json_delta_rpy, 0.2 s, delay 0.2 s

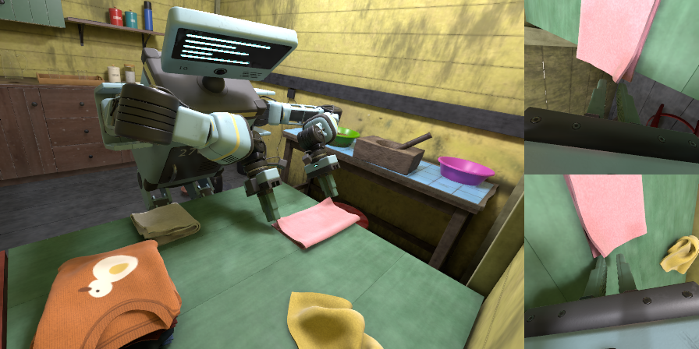R 491 0 819, 64 0 -77, 77 0 64, 16. L 492 273 818, 64 0 -77, -77 0 -64, 17. Base. Camera 888 -439 1203, -66 63 -41, 65 75 12

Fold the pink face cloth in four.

{"right": {"position": {"x": -0.6, "y": -2.3, "z": 0.5}}, "left": {"position": {"x": -0.7, "y": 1.7, "z": 0.8}}}
